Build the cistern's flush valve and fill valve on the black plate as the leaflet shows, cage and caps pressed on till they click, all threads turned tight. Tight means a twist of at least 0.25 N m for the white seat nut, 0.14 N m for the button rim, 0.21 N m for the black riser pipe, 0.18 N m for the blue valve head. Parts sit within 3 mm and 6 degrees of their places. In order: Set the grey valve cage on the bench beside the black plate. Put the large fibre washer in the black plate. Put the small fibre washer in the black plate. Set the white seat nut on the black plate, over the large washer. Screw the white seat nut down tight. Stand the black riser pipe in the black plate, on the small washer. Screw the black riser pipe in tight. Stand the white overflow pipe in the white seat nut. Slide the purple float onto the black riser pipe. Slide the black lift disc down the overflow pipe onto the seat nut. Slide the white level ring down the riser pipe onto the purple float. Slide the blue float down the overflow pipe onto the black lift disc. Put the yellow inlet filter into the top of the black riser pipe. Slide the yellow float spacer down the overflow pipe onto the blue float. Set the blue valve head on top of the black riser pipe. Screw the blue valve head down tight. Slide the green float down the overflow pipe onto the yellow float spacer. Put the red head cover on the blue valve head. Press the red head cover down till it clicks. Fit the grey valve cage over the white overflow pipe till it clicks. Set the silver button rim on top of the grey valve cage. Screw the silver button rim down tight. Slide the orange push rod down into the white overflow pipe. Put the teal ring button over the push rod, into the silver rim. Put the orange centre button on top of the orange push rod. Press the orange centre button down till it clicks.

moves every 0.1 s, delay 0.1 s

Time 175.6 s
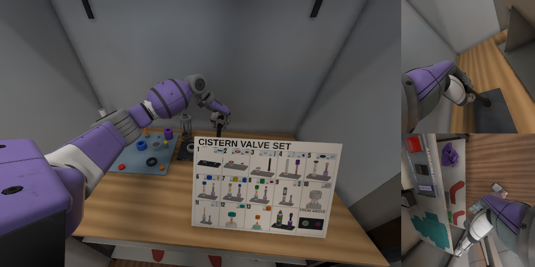C537 R529666226425512565521597506096t515488623i521606624m504606625r487607622e541586139 L520587376500600501401500490012t517468624i523441625m506441625r490460559e443555327 E535537

L500499500500513500500
Lr500499499
hold
L500500500500500500500
Lt497480493r499499499
Lt498490497i499505498m500506497r500499500
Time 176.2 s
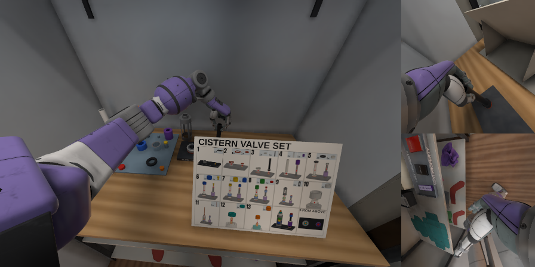C537 R529666226425512565521597506096t515488623i521606624m504606625r487607622e540586139 L520587375501600500402501519012t517468624i523441625m506441625r490458556e451553328 E535537

L500500500500501500500t501500500i500500501m500501500r500501500
Lt500501500i500499500m500499500r501501501
L500500500500502501500t500501500i500499500m500498500
L499500500500490501500t500501499i500498499m500498499e489499499
L500500501500469500500t500502500i500497500m500497500
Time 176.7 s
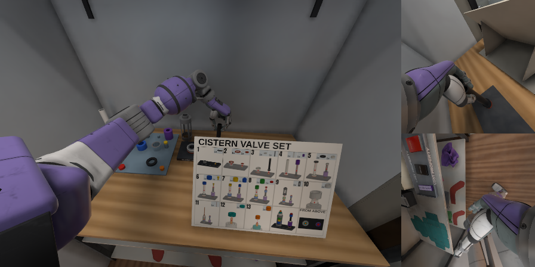C537 R529666226425512565521597506096t515488623i521606624m504606625r487607622e541586139 L520587376501600501402500520016t517471624i523439626m506440626r490458557e451553328 E535537

L499500501500452500500t499505500i500494500m500493500r500501503
L500500500500448500500t498503500r500501505
L501499499500446499500t498501500m500496500r499501506
L501500499500447499500r499501506
L501500500500446499500
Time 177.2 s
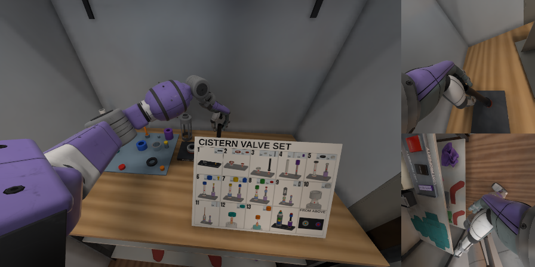C537 R529666226425512565521597506096t515488623i521606624m504606625r487607622e541586139 L520588376499600501415499447026t516474624i523433625m506433625r490459561e438555326 E535537

L501500501500445499500r500500503
L501500501500446500500e531503505
L500500501500446500500
L500499500500456501500
L500500500500477501500
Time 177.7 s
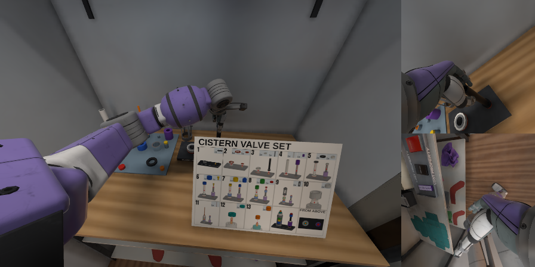C537 R529666226425512565521597506096t515488623i521606624m504606625r487607622e541586139 L520588376500600500494500400026t515474624i523433625m506433625r490460566e448557327 E535537

hold
hold
hold
L500500499500501500500t500497501i500505500m500505500
L500500499500502500500
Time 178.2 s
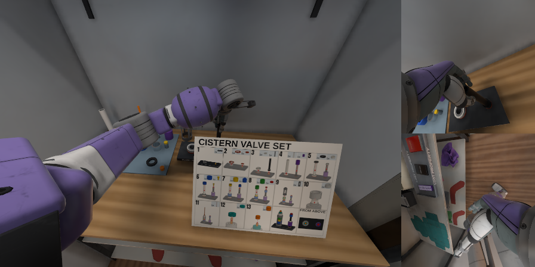C537 R529666226425512565521597506096t515488623i521606624m504606625r487607622e541586139 L520587376500600501514501401026t515474624i523433625m506433625r490460566e454557327 E535537

Lt500496500i500505500m500505500
L499501500499501500500t500495500i500505500m500505500
L500501500499501500500t500494500i500505500m500505500
L500500500500502500500t499500500i500503500m500505500
Lt500494498i500503499m500502499
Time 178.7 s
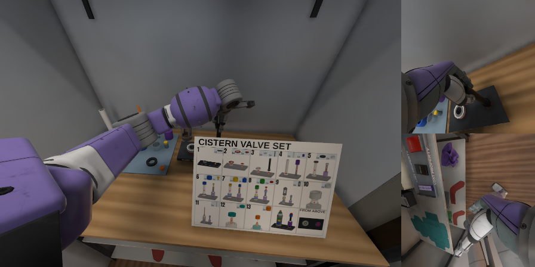C537 R529666226425512565521597506096t515488623i521606624m504606625r487607622e541586139 L520588376500600500512500401015t515470625i524440626m506439626r490460566e453557327 E535537

L500501499500505500500t501485495i499506497m500506496r500500498
L500501499500522500500t502476491i498510495m500510494r500500497
L500500500500540500500t502476491i498511496m499511495
L500500500500550500500i498512496m499511495r500500497e463493497
L500500500500552500500r500500497
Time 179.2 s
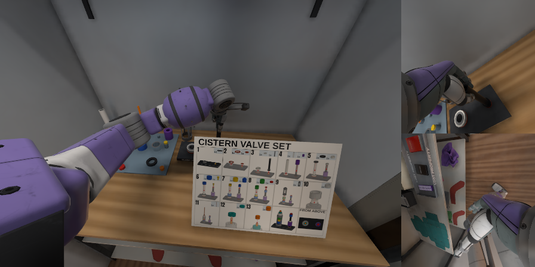C537 R529666226425512565521597506096t515488623i521606624m504606625r487607622e541586139 L520588376499600500482500402012t516467624i524440625m506440625r490460563e446557327 E535537

L500500500500552499500
L500500500499552499500r500500497
L500500500500553499500
L500500500500553500500r500499497
L500500499500552500500
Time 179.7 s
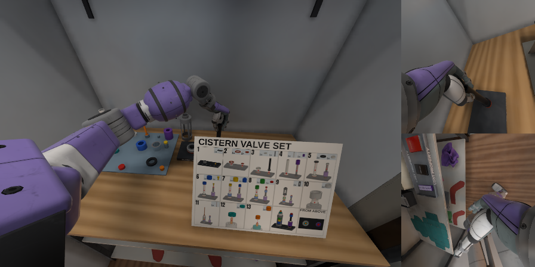C537 R529666226425512565521597506096t515488623i521606624m504606625r487607622e541586139 L520588375500600500411500455012t516467624i524440625m505441625r490460559e438554326 E535537

L500500499500548499500
L500499498500532499500r500499498
L500499498500514500500
hold
hold
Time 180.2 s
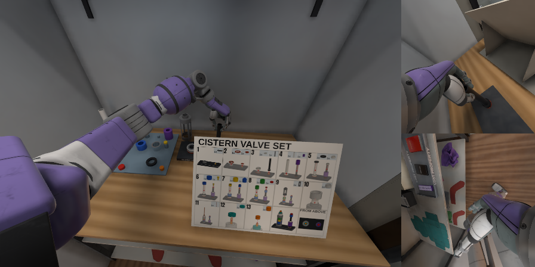C537 R529666226425512565521598506096t515488623i521606624m504606625r487607622e540586139 L520588375501600500402501519012t516467624i524441625m505441625r490458556e450552328 E535537

L500500499500500500500
hold
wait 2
Lt501481493i498510496m500509496r500499500
L500499499501500501500t500492498i499504499m500504499
L500500499501501501500t500501500i500499500m500499500r500501500
